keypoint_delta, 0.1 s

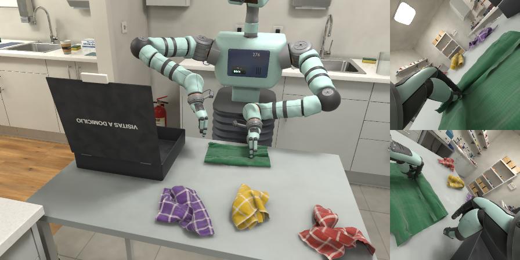R 34 506 1042, 2 100 -8, 22 -8 -97, 14, tips 13 20 105, 13 58 105, 5 36 62. L 224 581 993, -4 90 -43, 7 44 90, 0, tips 10 -34 105, 14 -42 105, 5 -37 58. Base. Camera 598, 0 43 90, 100 -1 0

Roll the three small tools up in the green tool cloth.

R500500500499500505501499496t500500500i500500500m500499500 L500498499500501503500501502t504484494i503515494m500500498 B500500500
